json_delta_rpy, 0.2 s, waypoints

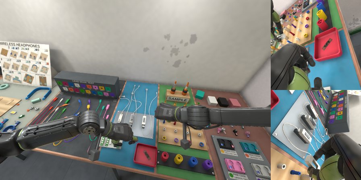R 460 -141 90, 48 -16 -86, 33 94 1, 6, tips 15 31 124, 16 60 125, 7 45 62, -10 43 56, -22 42 50. L 344 42 48, 2 -4 -100, -15 99 -4, 15, tips 17 -26 106, 17 -68 108, 6 -44 74, -10 -39 65, -22 -39 59. Base. Camera 119 -1 586, 74 -1 -67, -1 -100 0

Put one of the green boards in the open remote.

{"right": {"position": {"x": 0.1, "y": -0.2, "z": -0.1}, "grip": 0.00, "thumb": {"thumb_x": 0.3, "thumb_y": 8.0, "thumb_z": -2.3}, "index": {"index_x": 0.9, "index_y": -7.6, "index_z": -2.1}, "middle": {"middle_x": -0.1, "middle_y": 0.1, "middle_z": 0.6}, "ring": {"ring_x": 0.0, "ring_y": -0.3, "ring_z": 0.0}, "little": {"little_x": 0.6, "little_y": -0.5, "little_z": 0.6}}, "left": {"position": {"x": 15.9, "y": 54.9, "z": -0.8}, "rotation": {"roll": 0.0, "pitch": 0.1, "yaw": -5.0}, "thumb": {"thumb_x": -0.1, "thumb_y": 0.1, "thumb_z": 0.0}, "index": {"index_x": -0.1, "index_y": 0.0, "index_z": -0.1}, "middle": {"middle_x": 0.0, "middle_y": 0.0, "middle_z": 0.2}, "ring": {"ring_x": 0.0, "ring_y": -1.1, "ring_z": 0.5}, "little": {"little_x": 0.1, "little_y": 0.0, "little_z": 0.2}}, "base": {"forward": 0.0, "left": 0.1, "turn_left": 0.0}}
